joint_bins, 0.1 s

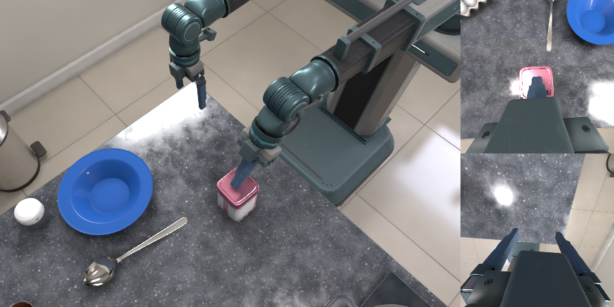R joints -1 93 93 0 -90 1, 635 -158 103, 0 0 -100, 0 -100 0, 80. L joints -5 99 73 0 -62 5, 731 117 130, 47 -3 -88, 0 -100 3, 0. Torso joints 721. Camera 999 370 925, -34 -35 -87, -73 68 1

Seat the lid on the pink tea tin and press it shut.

128 128 128 128 128 128 255 128 128 128 128 128 128 4 128
